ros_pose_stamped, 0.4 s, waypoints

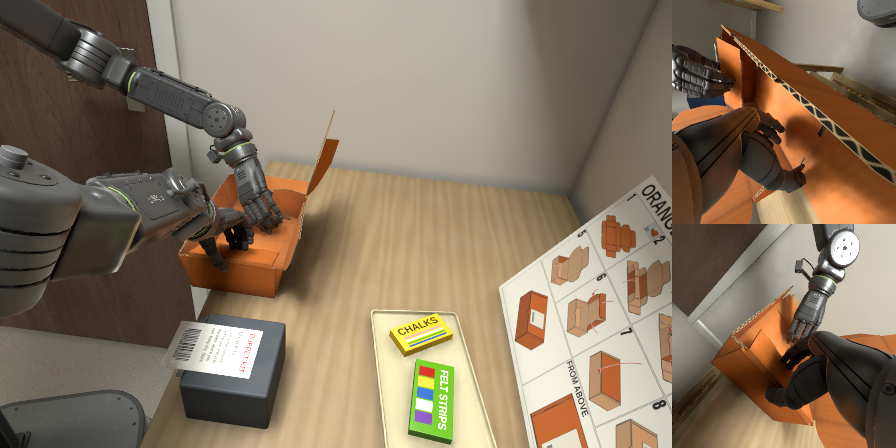R 472 -39 918, 27 -6 -96, 33 94 3, 39, tips 14 17 105, 16 71 105, 3 67 105, -11 60 103, -23 62 92. L 564 129 874, 66 -4 -75, 26 95 18, 57, tips 13 -8 104, 17 -83 104, 3 -71 105, -11 -71 102, -23 -73 92. Base. Camera 482 -645 1442, 21 77 -60, 97 -21 7
right_pose: {position: {x: 0.4723, y: -0.0391, z: 0.9177}, orientation: {x: 0.168, y: 0.976, z: -0.006, w: 0.138}}
right_gripper: {position: 0.0389}
right_thumb: {thumb_x: 0.0141, thumb_y: 0.0174, thumb_z: 0.1046}
right_index: {index_x: 0.0158, index_y: 0.0706, index_z: 0.1053}
right_middle: {middle_x: 0.0029, middle_y: 0.0673, middle_z: 0.1053}
right_ring: {ring_x: -0.0106, ring_y: 0.0601, ring_z: 0.1025}
right_little: {little_x: -0.0229, little_y: 0.0623, little_z: 0.0920}
left_pose: {position: {x: 0.5637, y: 0.1293, z: 0.8741}, orientation: {x: 0.156, y: 0.923, z: 0.036, w: 0.350}}
left_gripper: {position: 0.0566}
left_thumb: {thumb_x: 0.0130, thumb_y: -0.0077, thumb_z: 0.1041}
left_index: {index_x: 0.0166, index_y: -0.0831, index_z: 0.1039}
left_middle: {middle_x: 0.0033, middle_y: -0.0706, middle_z: 0.1050}
left_ring: {ring_x: -0.0105, ring_y: -0.0712, ring_z: 0.1023}
left_little: {little_x: -0.0232, little_y: -0.0727, little_z: 0.0917}
base: {forward: 0.0000, left: 0.0000, turn_left: 0.000}

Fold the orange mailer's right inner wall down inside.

right_pose: {position: {x: 0.4721, y: -0.0410, z: 0.9121}, orientation: {x: 0.171, y: 0.975, z: -0.023, w: 0.136}}
right_gripper: {position: 0.0250}
right_thumb: {thumb_x: 0.0141, thumb_y: 0.0307, thumb_z: 0.1015}
right_index: {index_x: 0.0168, index_y: 0.0578, index_z: 0.1044}
right_middle: {middle_x: 0.0039, middle_y: 0.0593, middle_z: 0.1040}
right_ring: {ring_x: -0.0106, ring_y: 0.0605, ring_z: 0.1026}
right_little: {little_x: -0.0230, little_y: 0.0626, little_z: 0.0920}
left_pose: {position: {x: 0.5728, y: 0.1425, z: 0.9384}, orientation: {x: 0.152, y: 0.944, z: 0.047, w: 0.288}}
left_gripper: {position: 0.0527}
left_thumb: {thumb_x: 0.0120, thumb_y: -0.0079, thumb_z: 0.1041}
left_index: {index_x: 0.0174, index_y: -0.0760, index_z: 0.1052}
left_middle: {middle_x: 0.0035, middle_y: -0.0701, middle_z: 0.1048}
left_ring: {ring_x: -0.0105, ring_y: -0.0714, ring_z: 0.1023}
left_little: {little_x: -0.0233, little_y: -0.0726, little_z: 0.0917}
base: {forward: 0.0002, left: 0.0002, turn_left: 0.001}
